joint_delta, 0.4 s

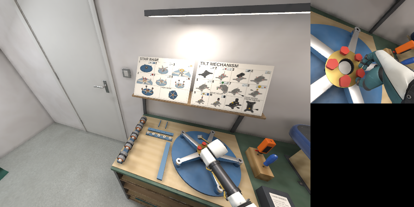R joints -5 31 96 -4 -75 69, 383 -487 114, 0 0 -100, 48 -88 0, 29, tips 15 25 124, 24 68 125, 6 69 125, -10 41 66, -21 39 59. Torso joints 437. Base. Head -13 35. Camera 77 -25 817, 80 -18 -58, -22 -98 0

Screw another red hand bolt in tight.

R499501499501501502487t501510498i500494499m500492498r500500500l500500500 B500500500
